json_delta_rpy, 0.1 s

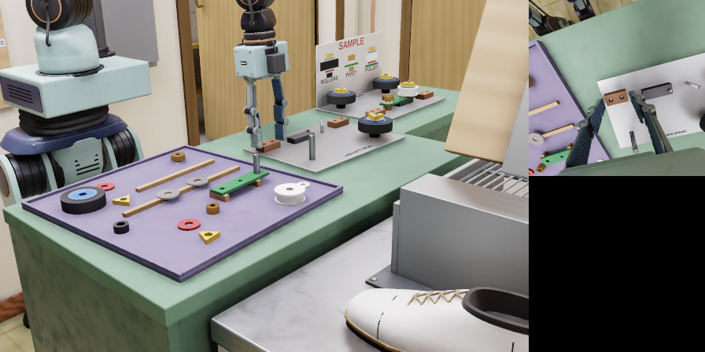R 458 194 42, 7 0 -100, 3 100 0, 56. Base. Camera 1318 -659 417, -67 65 -36, 71 71 -4

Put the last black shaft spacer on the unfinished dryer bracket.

{"arm": {"position": {"x": 1.7, "y": -7.8, "z": 14.8}, "grip": 0.25}}
